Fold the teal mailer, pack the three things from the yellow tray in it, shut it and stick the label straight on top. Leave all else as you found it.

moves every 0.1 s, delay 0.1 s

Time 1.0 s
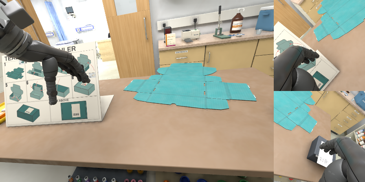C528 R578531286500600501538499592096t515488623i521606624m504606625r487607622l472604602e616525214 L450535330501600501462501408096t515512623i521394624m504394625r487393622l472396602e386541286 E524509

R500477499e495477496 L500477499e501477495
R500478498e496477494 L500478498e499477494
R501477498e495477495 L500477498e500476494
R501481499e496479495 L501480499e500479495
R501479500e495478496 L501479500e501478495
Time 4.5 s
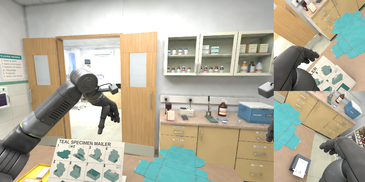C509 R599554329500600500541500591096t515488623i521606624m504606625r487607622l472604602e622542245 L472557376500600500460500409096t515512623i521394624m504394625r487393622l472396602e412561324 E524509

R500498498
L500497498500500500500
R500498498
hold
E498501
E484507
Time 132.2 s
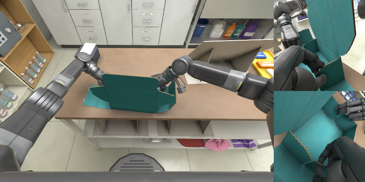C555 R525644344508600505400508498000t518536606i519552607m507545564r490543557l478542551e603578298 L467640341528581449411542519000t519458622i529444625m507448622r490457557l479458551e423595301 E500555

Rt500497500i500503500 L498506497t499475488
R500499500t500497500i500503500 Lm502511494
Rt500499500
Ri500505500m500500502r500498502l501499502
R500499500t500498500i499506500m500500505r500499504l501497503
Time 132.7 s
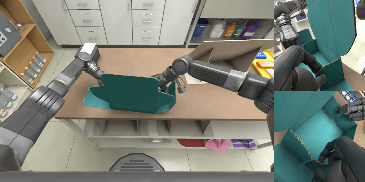C555 R525644344508599505400509498003t518533606i519556607m507545563r490543556l478542551e603578298 L467640341527581449412542520000t517458623i520445625m508448623r490457556l478458551e423594301 E500555

R501497499t500498501m500499506r500497505l500499504 Lt498474487m497510494
R502490499500502499500t500496501i499505501m499499511r500499506l500499503
R502482499499504499500i499503501m499501509l501499505
R502473500499506499500i499503500m500500507r500500504l501499504
R502467499498506500500t500498500i499502500m500500501l501500504
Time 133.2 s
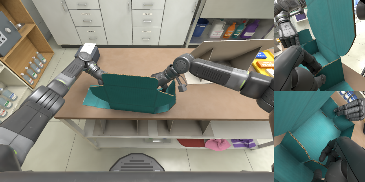C555 R526640344509599505400509501009t518530607i518564608m506544573r490540563l478539556e605576297 L467640341527581448412542520000t516458623i519445625m504449623r490457556l478458551e423594301 E500555

R506459495498504503500t499497500i499503500r500500502 Lt498475487i500520490
R513457490497502507500t500497500
R526462487496501511500t500497500i500503500
R538475486497500514500e534493466 Lt496475487i496519491m501510494
R547486487498499515500t500498500i500502500
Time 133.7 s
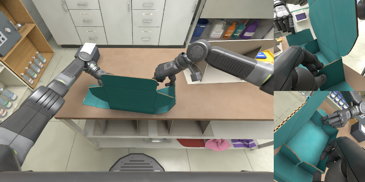C555 R532621341501600500400501507015t517526607i517568608m506544575r490541566l479539560e614569292 L467640341527581448411542519000t518458623i524445625m504449623r490457556l479458551e423594301 E500555

R548491489499500514500 Li495518491
R531496493499500509500 Lt494475488i493516493
hold
R498500500 Li495518492
L498506497497500501500
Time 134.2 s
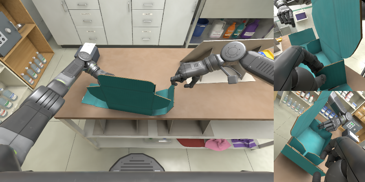C555 R548616336482598498402482506017t517524607i517570608m506544575r490541566l479539560e625568277 L467640341527581448411542519000t517458623i523445625m507447624r490457556l478458551e423594301 E500555

Lt496476488i497519491m498513493
hold
hold
Lt495475487i493515492m504513492
hold
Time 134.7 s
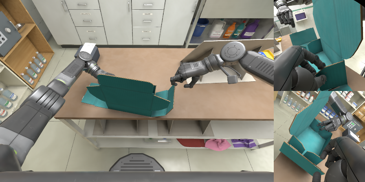C555 R548616336482598498402482506018t517524607i517570608m506544575r490541566l479539560e625568277 L467640341527581448411542520000t517459623i528447625m501448623r490457556l478458551e423594301 E500555

hold
Li496518491m503514491
hold
hold
Rt500497504i499504506m500500504
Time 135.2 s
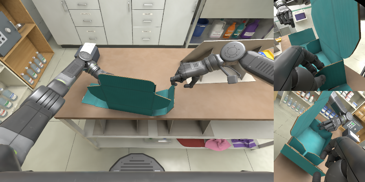C555 R548616336482598498402482506018t517524607i517570608m506544575r490541566l479539560e625568277 L467640340527581448411542520000t516458623i526445625m503448624r490457556l478458551e423594301 E500555

Rt500488513i500515514m499505522
Rt500476517i501527516m499528543
Rt499472512i506528509m500551543
Rt500476503i505515502m501551526 Lt495476488
Rt498487499i505507499m501536507
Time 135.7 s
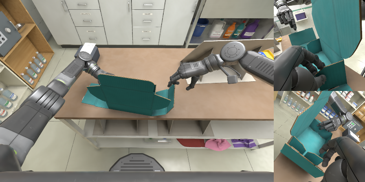C555 R548616336482598498402482506067t517501624i519598625m505569618r490541566l479539560e625568277 L467640341527581448411542520000t516459623i527446625m504448624r490457556l478458551e423594301 E500555

Ri503503499m501517500
hold
Rm500503500 Lt494476488i493519490
hold
hold
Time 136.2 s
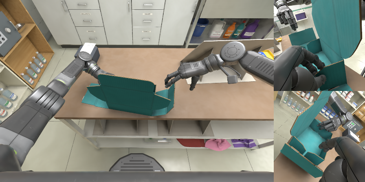C555 R548616336482598498402482506096t515488623i524605624m506606625r490541566l479539560e625568277 L467640341527581448411542520000t516459623i525445625m504448624r490457556l478458551e423594301 E500555

hold
R503499493499499507500t500501500i500497501m500499500
R507498486498499514500t500507502i500492502m500496500r500500499l500500499
R510499483498499518500t500505501i500496501m500498500r500499500l500500499
R510500483499499519500t500506501i500496500m500495500l500499500
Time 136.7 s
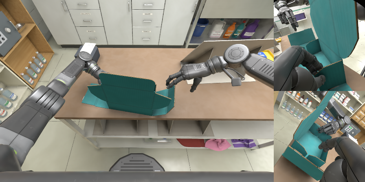C555 R550616333473596496404473506096t515490624i524602625m506605625r490541566l479539560e627569273 L467640340527581448412542520000t514459623i521445625m504448624r490457556l478458551e423594301 E500555

R510503483498499519500m500495500l500500501
R510504484498498518500t500505500i500495500m500495500
R510506484499498518500m500495500r500501500
R509509484499498518500t500503500m500498500l500500499
R508518485499498518500t500515501i499492501m500492500r500501498l501500498e496521489 Li498520490m501515490
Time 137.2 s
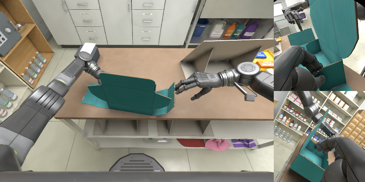C555 R554617325443582493418443505083t515498625i524595625m506598625r490540566l478539560e631574263 L467640340527581448411542520000t514459623i521445625m504448624r490457556l478458551e423594301 E500555

R507527488499498516500t500502500i500498500m500496500r500499500l501500500e490531492
R502537493499499510500t500509500i500495500m500495500r500500499l500500499e484539495
R495540498500499505500t500512499i500494500m500493500r500500499l500500499e479542498 Lt495477489m499513492
R482523502500500504500t500508500i500496500m500496500e479537499
R470503505500500506500t500496500i500502500m500501500r500500501l500500501e479532500 Lm498511493
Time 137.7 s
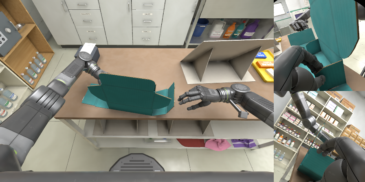C555 R556632320426566491433426504063t515511625i524588626m506590625r490540565l479539558e624590259 L467640341527581448411542520000t514459623i522446625m507448624r490457556l478458551e423594301 E500555

R465492507500500507500t500481500i500512500m500511500e478529501 Lt495476488m497509495
R465493507501500508500t500492499i500501499m501500500e475530502
R464495507501500509500t500493499i500503499m500503500 Lt496476488m498511493
R463497507501500509500t500494499i500505499m500505499
R463494508500500506500m500509500
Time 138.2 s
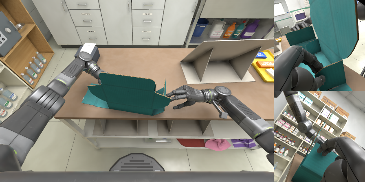C555 R539631323417555491444417503074t515503625i523591625m507592625r490540566l478539559e613605259 L467640341527581448411542520000t514459623i522446625m508447624r490457556l478458551e423594301 E500555

R464493508500500503500t500498500i500501500m500504500
R472493506
R480495504500500499500t500504500i500496500m500498500
R485497503500501498500t500504500i500496500m500495500
R487499502500501497500t500505500i500495500m500495500e500498505
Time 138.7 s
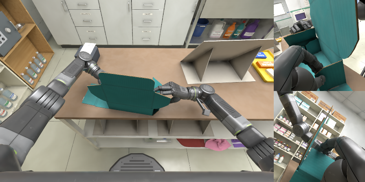C555 R524628326414551491449414503083t515498624i524595625m506598625r490540566l478539559e605611264 L467640341527581448411542520000t514459623i522446625m508447624r490457556l478458551e423594301 E500555

R489500501500500496500t500508501i500497501m500497500
R490501502500500494500i500498501r500500499l501500499
R490502502499500490500t500509500i500496500m500496500r500500498l501500498 Lt497476489i497519491m497512493
R491503502499500487500
R493504501499500485500r500500498 Lm498513492
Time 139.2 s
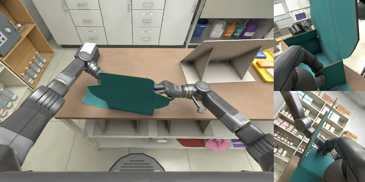C555 R519629327420559491440420504072t516505625i523589626m506594625r490540565l479539558e605609267 L467640341527581448411542520000t514459623i523446625m507447624r490457556l478458551e423594301 E500555

R493504501499500483500t498507500i500497500m500495500 Li494518491m500515490
R494505501499500482500t498507500i500496500m500495500
R495505501499500482500t498507500i500496500m500495500
R496506501499500483500t498507500i500496500m500495500 Lt497476488m499514491
R497506500500500485500t498507500i500497500m500495500e505485513
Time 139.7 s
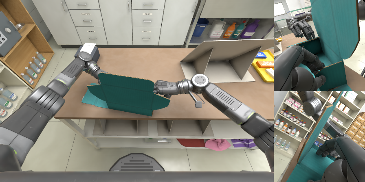C555 R517632327441580489419441505061t518510625i523583626m506588625r490540563l479539557e609602273 L467640341527581448411542519000t515459623i525446625m506447624r490457556l478458551e423594301 E500555

R498506500500500489500i500497500m500495500e503488510
R500506500500500493500t498506500i500497500m500495500
R502506500t498506499i500496499m500495499
R503505500500500500500t499506499m500495499
R503504499500500503500t499505499i500495499m500495499
